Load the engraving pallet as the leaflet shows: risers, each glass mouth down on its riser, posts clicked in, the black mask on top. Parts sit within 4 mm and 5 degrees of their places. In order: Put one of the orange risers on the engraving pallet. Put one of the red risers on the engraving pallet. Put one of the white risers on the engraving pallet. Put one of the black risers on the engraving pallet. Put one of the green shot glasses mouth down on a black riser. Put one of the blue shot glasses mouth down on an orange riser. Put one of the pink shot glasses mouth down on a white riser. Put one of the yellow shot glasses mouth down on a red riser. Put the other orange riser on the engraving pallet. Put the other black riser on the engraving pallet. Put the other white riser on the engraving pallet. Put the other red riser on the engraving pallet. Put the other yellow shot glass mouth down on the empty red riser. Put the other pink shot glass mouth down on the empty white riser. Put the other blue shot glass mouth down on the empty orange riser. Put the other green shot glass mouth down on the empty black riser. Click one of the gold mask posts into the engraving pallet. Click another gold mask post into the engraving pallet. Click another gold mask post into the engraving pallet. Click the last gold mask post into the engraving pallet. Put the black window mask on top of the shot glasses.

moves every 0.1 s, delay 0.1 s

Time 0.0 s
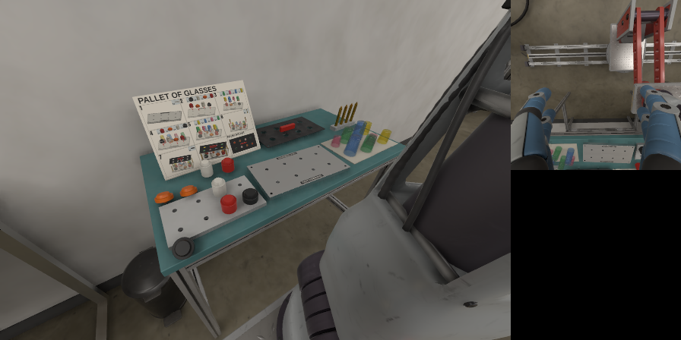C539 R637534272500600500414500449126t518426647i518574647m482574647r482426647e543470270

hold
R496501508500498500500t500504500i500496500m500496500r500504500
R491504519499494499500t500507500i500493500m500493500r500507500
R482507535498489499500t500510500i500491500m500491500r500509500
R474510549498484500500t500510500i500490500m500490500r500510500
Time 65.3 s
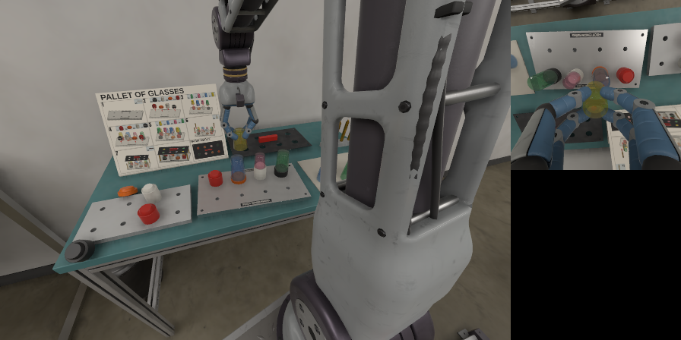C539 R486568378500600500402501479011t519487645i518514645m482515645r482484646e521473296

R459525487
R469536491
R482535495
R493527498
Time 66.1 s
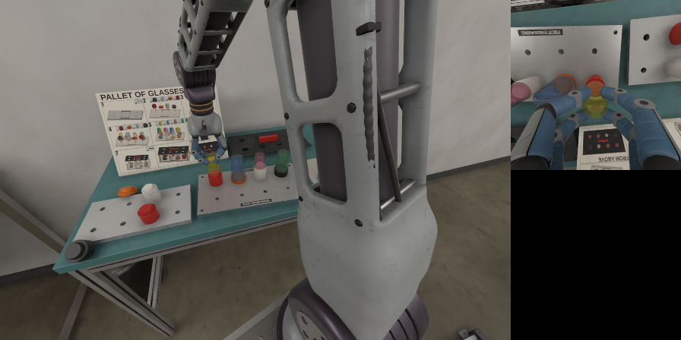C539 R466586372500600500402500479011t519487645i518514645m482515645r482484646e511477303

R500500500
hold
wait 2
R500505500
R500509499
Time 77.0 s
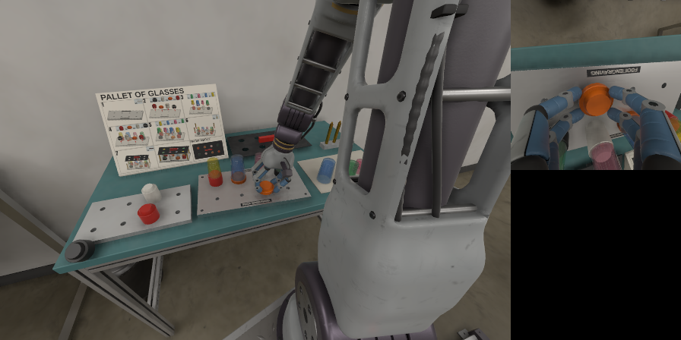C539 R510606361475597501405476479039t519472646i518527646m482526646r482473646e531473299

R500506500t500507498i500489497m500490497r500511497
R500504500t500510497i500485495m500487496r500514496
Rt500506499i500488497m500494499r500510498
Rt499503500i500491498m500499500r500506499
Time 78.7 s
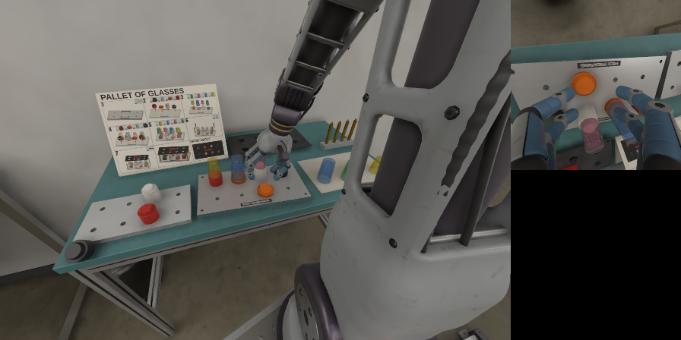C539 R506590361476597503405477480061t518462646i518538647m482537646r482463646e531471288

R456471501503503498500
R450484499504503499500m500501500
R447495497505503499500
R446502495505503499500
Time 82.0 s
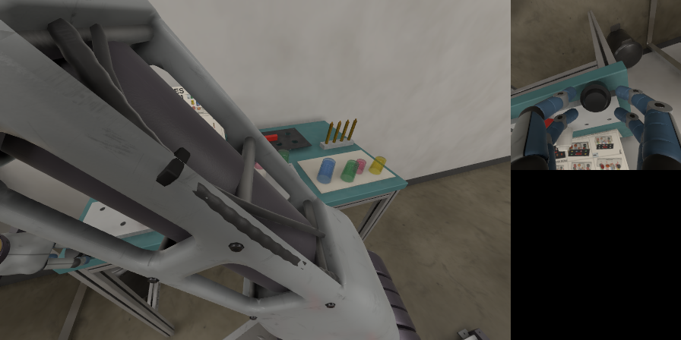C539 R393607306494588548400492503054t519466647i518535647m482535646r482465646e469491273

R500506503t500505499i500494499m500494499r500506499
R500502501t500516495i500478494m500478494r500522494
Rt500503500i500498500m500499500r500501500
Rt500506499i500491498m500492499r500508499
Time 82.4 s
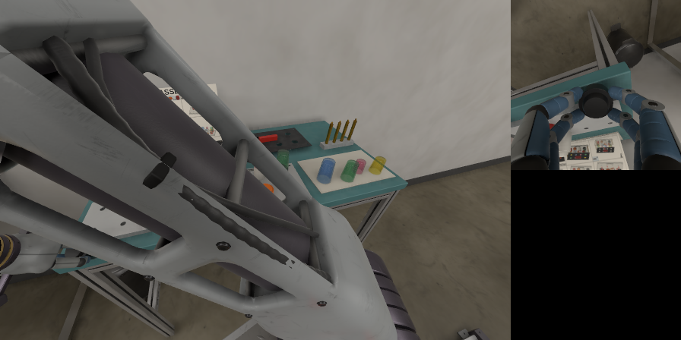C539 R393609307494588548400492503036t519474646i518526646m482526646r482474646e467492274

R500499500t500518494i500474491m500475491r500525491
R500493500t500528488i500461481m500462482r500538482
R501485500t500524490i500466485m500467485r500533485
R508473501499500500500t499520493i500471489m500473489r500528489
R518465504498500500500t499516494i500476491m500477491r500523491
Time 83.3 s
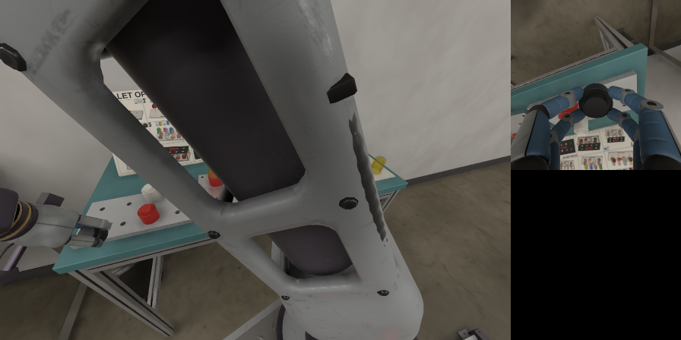C539 R409596311495591540400493503034t519475646i518525646m482524646r482476646e484481276

R551500520491500499500m500484495
R550500523491501499500i500483495
R550500526491501498500
R548500528491500498500i500482494
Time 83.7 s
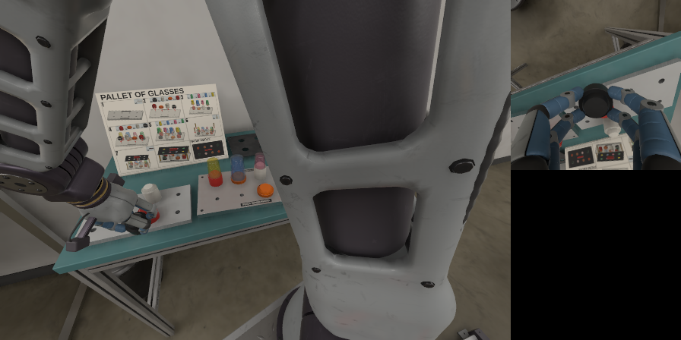C539 R432596320496596527400495505034t519475646i518525646m482524646r482476646e500475280

R546500531491500498500
R545500534492500498500
R543501536492500499500
R542501537492500499500
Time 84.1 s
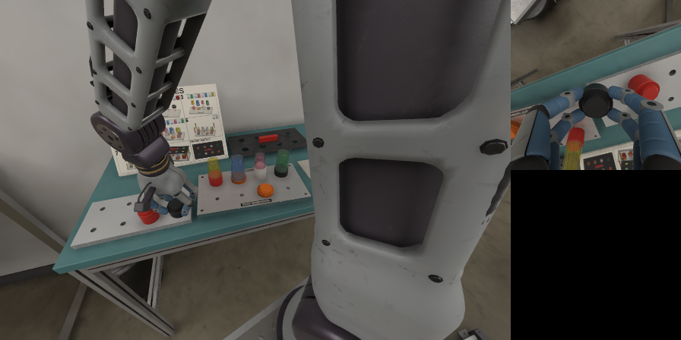C539 R452596334498599514400497505034t519475646i518525646m482524646r482476646e511472284

R539502539492500498500
R536503539492500498500
R525509530494500498500
R514515517497500499500
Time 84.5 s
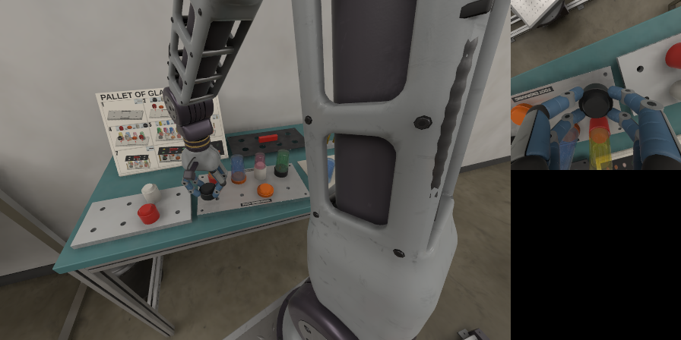C539 R468597350499600501400499506034t519475646i518525646m482524646r482476646e514473292

R505513507
R502507502
R500503500
R500502500
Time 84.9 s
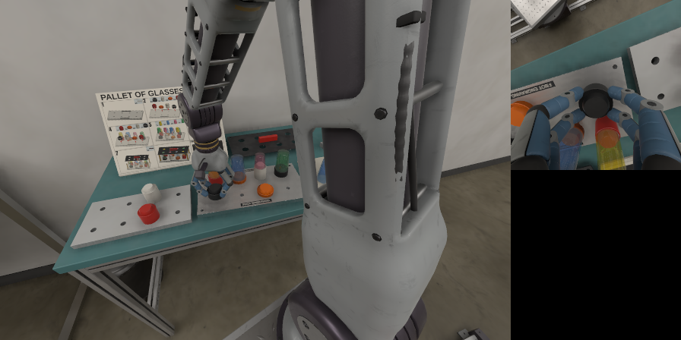C539 R470602352500600500400500506034t519475646i518525646m482524646r482476646e512475297

hold
hold
hold
R500505500
R500510500
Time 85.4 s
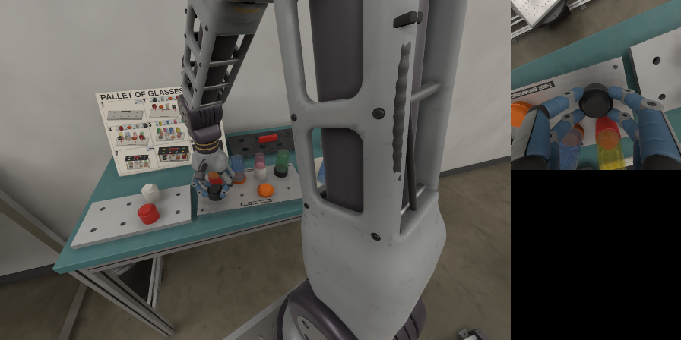C539 R470602352500600500400500506034t519475646i518525646m482524646r482476646e512475298

R500512500
R500509500
R500506500
hold
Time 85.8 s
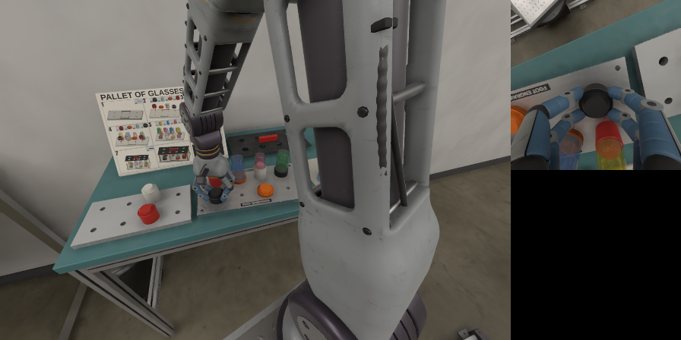C539 R470607352500600500400500506034t519475646i518525646m482524646r482476646e510476300

Ri501482494m501483495r501517495
hold
Rt499509498i501486496m501487496r501513496
R500500500t500503499i500495499m500495499r500505499
Rt500499500i500501500m500501500r500499500
R500500500
R500499500
R500497500t500499500i500501500m500501500r500499500
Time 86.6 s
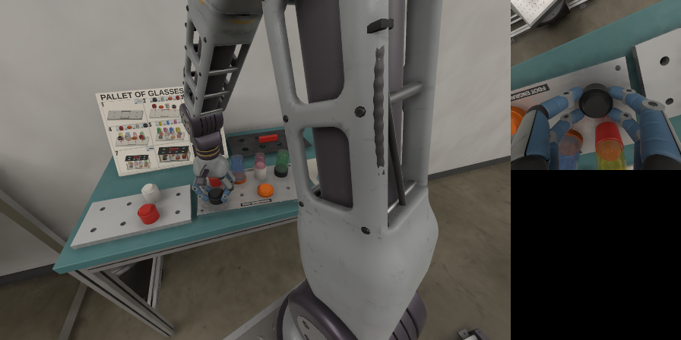C539 R470607352500600500400500506038t519474646i518527646m482526646r482474646e510476300

R499492500t500497500i500502500m500502500r500497500
R494479500t500493500i500507500m500507500r500493500
R487467500t500492500i500507500m500508500r500492500
R472467500t500495500
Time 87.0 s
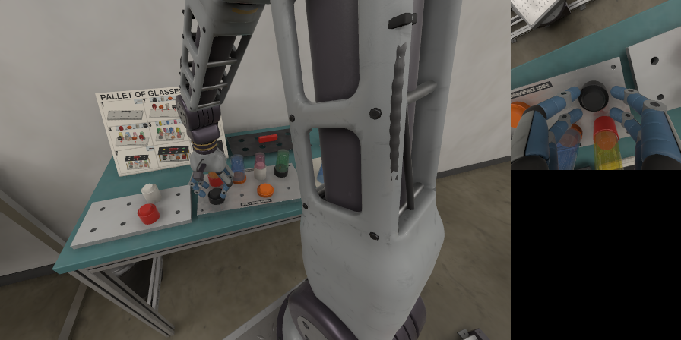C539 R469601353500600500400500506047t519468646i518531646m482530646r482469646e511475298

R458475500
R450484500
R448490500500499500500
R447494501
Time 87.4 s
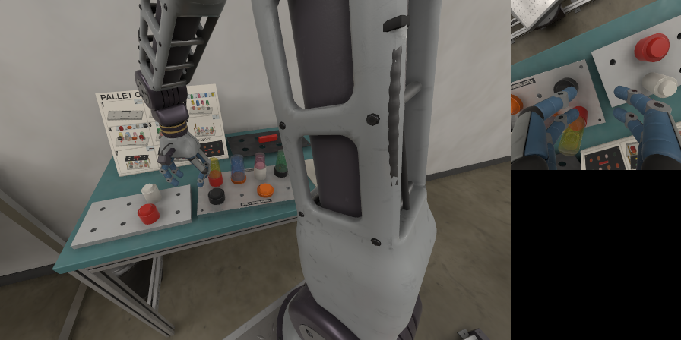C539 R450591352500600500400500506054t519465646i518535646m482535646r482465646e508476296

R447496501
R447499500
R450501500
R464507500
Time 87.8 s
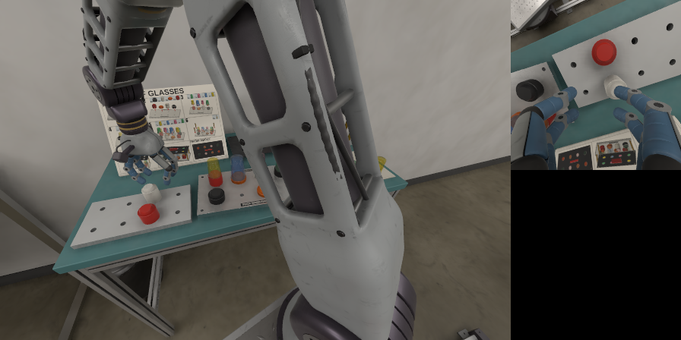C539 R427589353501600500400501505054t519465646i518535646m482535646r482465646e494481301

R480511500
R493510501
R498506501
R500503500
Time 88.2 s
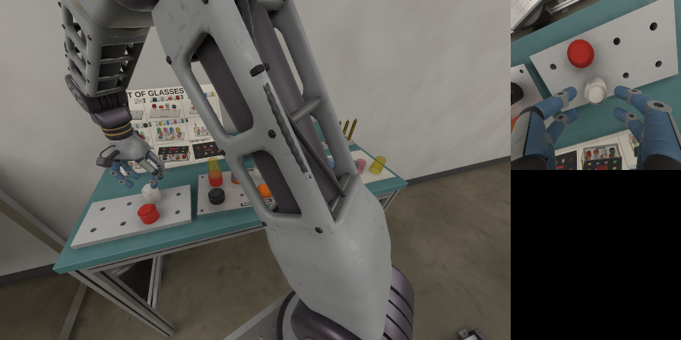C539 R419593353500600500400500505054t519465646i518535646m482535646r482465646e487486304

hold
hold
hold
R500507500t499503500i500497500m500497500r500503500
R500514499t499506500i500493500m500494500r500506500
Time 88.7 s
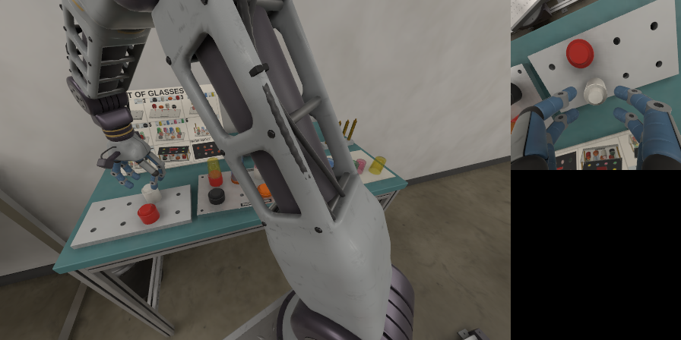C539 R419594353500600500400500505054t519465646i518535646m482535646r482465646e487486304

R500517499t500509500i500490500m500491500r500509500
R500516500t500511500i500489500m500489500r500511500
R500512500t500502500i500496500m500496500r500504500
R500507500t500513496i500480494m500481494r500519495
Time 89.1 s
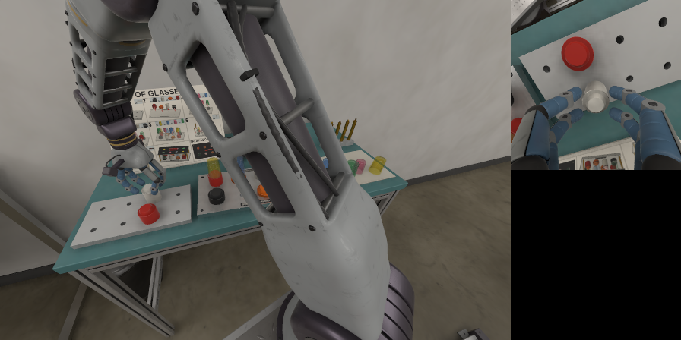C539 R419600353500600500400500505035t518475646i518525646m482526646r482474646e484488305

R500504500t500502500i500498500m500499500r500500501
Ri500499500m500499500r500501500
Rt500512496i500481493m500481494r500520493
Rt500526488i500464481m500464482r500538481
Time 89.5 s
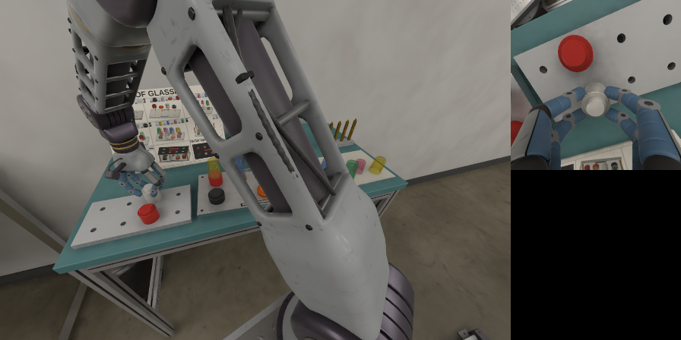C539 R419602353500600500400500505027t518478646i518521646m482522646r482477646e484488306

Rt500531483i500457473m500458474r500544473
Rt500528486i500460476m500461477r500541476
R500499500t499525488i500463479m500464480r500538479
R500493500t498523489i500464481m500466482r500536481
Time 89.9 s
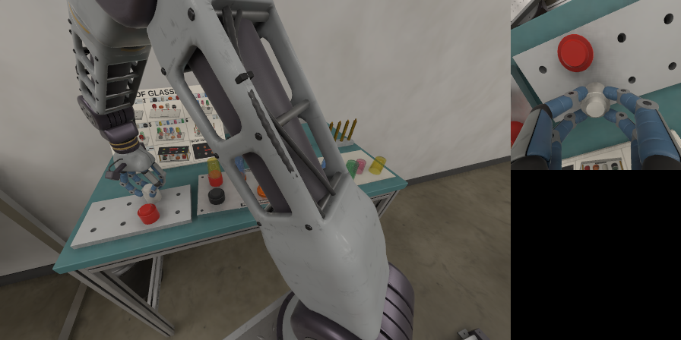C539 R419602353500600500400500505021t520482645i518518645m482518645r482480645e484488306

R502486500t498522490i500466482m500467483r500535482
R509477500500501500500t498521490i500467482m500468483r500534482
R519471501500502500500m500469484r500534483
R533475502500504500500i500467483r500533483
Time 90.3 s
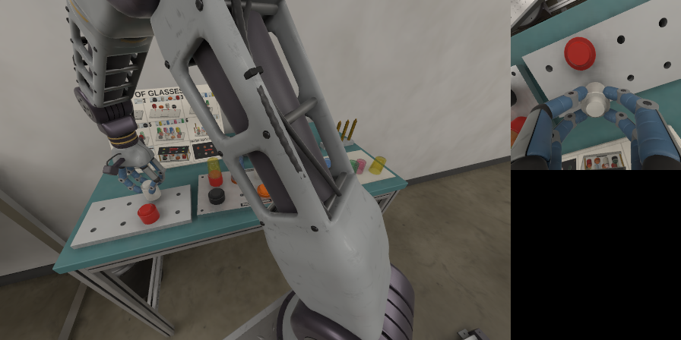C539 R421597353500600500400500505021t520481645i518518645m482518645r482480645e487486304

R545483503499505500500
R551488503499505500500
R552491503500505499500
R552493503500506499500
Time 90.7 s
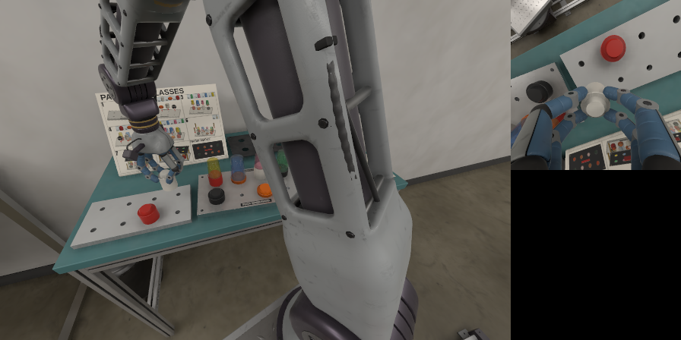C539 R439588354499600500401499512021t519481645i518518645m482518645r482480645e500479299

R552493502500506499500
R552494502500505500500
R552495503500505500500
R552498503500506499500
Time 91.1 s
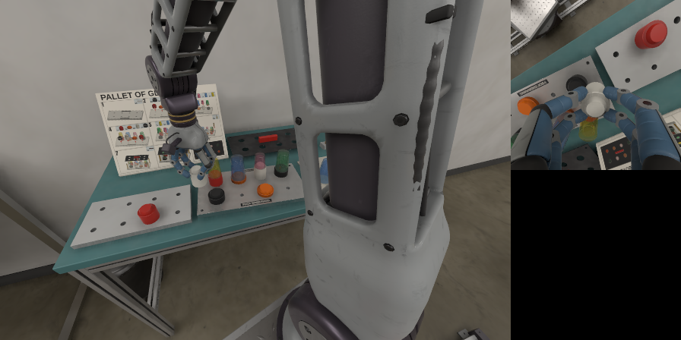C539 R461585355499600500402499520021t519481645i518518645m482518645r482480645e514473293

R551503503500506499500
R547513503500505499500
R540522502500504499500
R524524501
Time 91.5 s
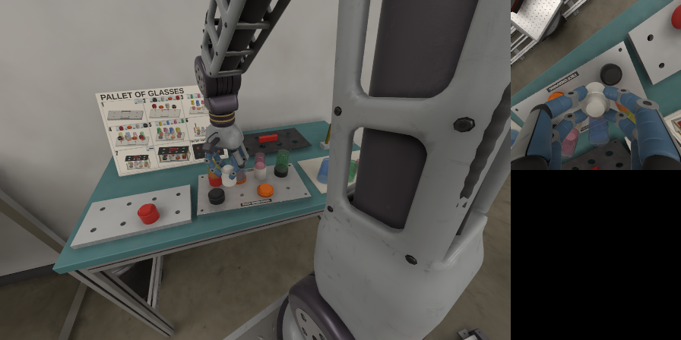C539 R483587356499600500404499528021t519481645i518518645m482518645r482480645e522471288

R509521501500501499500
R501514500
R500507500t499521491i501467483m501469484r501534483
hold
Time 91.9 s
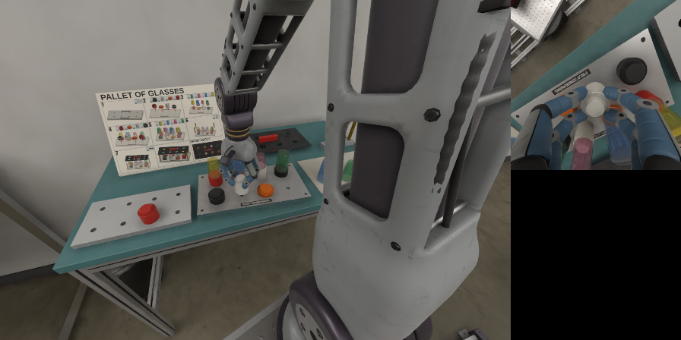C539 R490596356500600499405500531021t519481645i518518645m482518645r482480645e522472292

R500501500i501467483m501469485r501534483
Ri501468484m501470485r501533483
Rt498520491i501468484m501470485r501532484
Ri501469484m501471486r501532484
Ri501469484m502471486r501532484
R500501500i502469484m502471486r502532484
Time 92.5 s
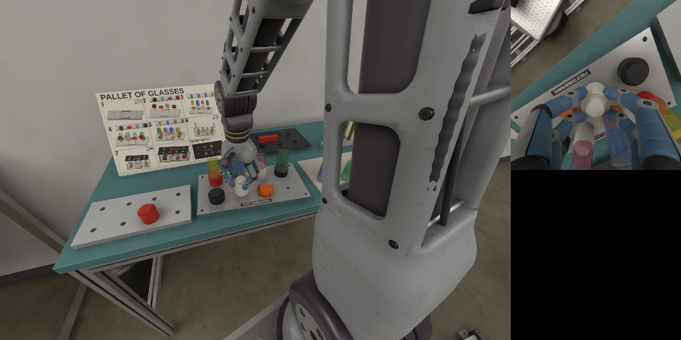C539 R490597356500600500405500531021t519481645i518518645m482518645r482480645e522472293

R500505500i502469484m502470485r502532484
R499509501i502469484m502470485r502532484
R499511501i502469484m502470485r502532483
R499510500i502469484m502470485r502532483
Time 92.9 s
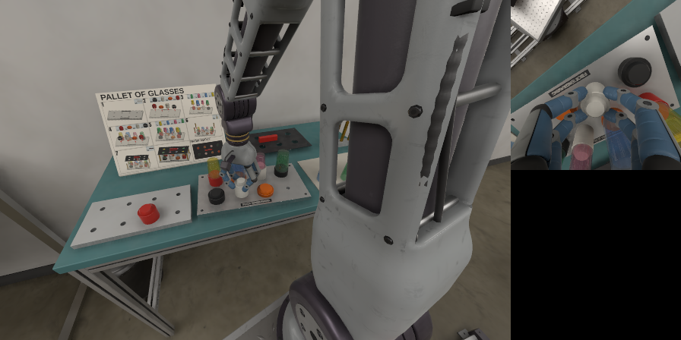C539 R490600357500600500405500531021t519481645i518518645m482518645r482480645e521473294

R500506500i502469484m502470485r502532483
Ri502468484m502470485r502533483
Ri502468484m502470485r502533483
R500501500i502468484m502470485r502533483
Rt499516494i502475489m502477490r502526489
Rt500505498i501491497m501492497r501509497
R500500500t500499500i500500501m500500501r500500501
Ri500501500m500501500r500500499
R500500500r500500499
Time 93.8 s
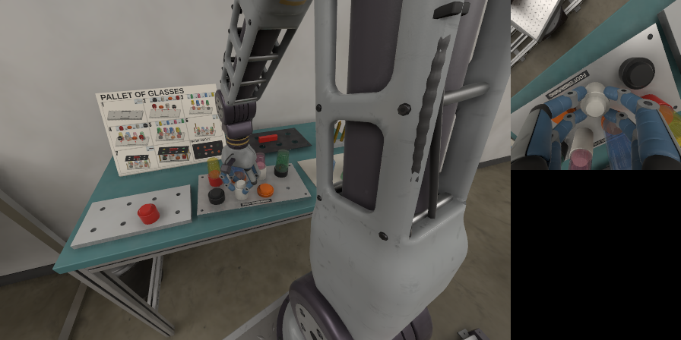C539 R490602357500600500405500531025t520479645i518520646m482520645r482478646e520473296

R500499500t500500499i500500499m500500499r500500499
R499494500t500498500i500502500m500502500r500498500
R496481499t499492500i500508500m500508500r500494500
R490470497t499486501i500514501m500514501r500488501
R476470492t499486501i500514501m500514501r500487501
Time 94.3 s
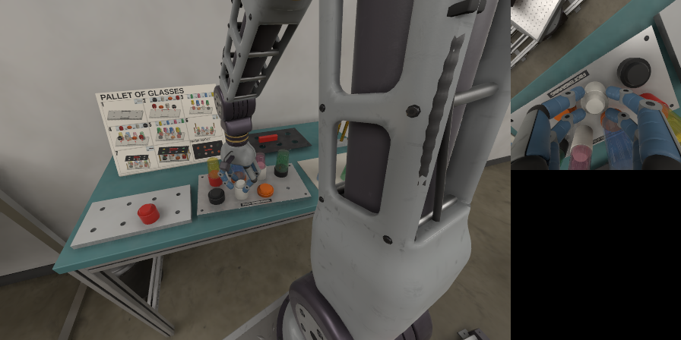C539 R489598356500600500405500531032t519476645i518524646m482523645r482475645e521472293

R462477487500500500500t500492501r500491501
R454486484i500504500
R452492483
R451497484
